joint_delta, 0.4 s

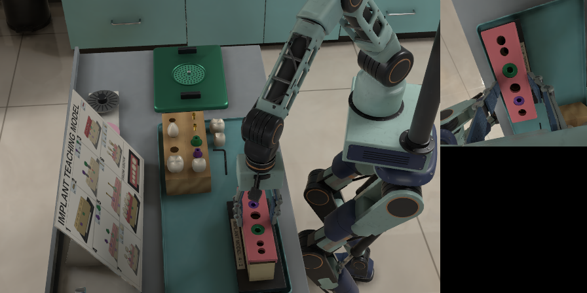R joints -46 31 22 93 -13 58 -36, 281 461 112, 1 1 -100, 95 30 1, 65. Torso joints 332. Camera 155 1427 1318, 15 -69 -71, -98 -21 0

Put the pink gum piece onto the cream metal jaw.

R499505499504498492502491
